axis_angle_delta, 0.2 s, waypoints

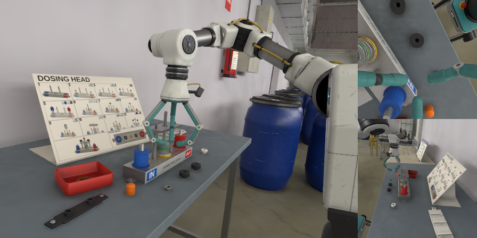R 445 30 88, 0 -1 -100, -53 85 -1, 31, tips 0 -22 167, 20 11 167, -19 11 167. Base. Camera 113 584 308, 48 -85 -19, -86 -51 9

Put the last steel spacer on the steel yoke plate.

position: -2.5 4.0 -5.7; rotation: 1.00 0.01 0.09 0.5; gripper: 3.1; thumb: 0.0 0.0 0.0; index: 0.0 0.0 0.0; middle: -0.1 0.0 0.0
base: 0.0 0.0 0.0
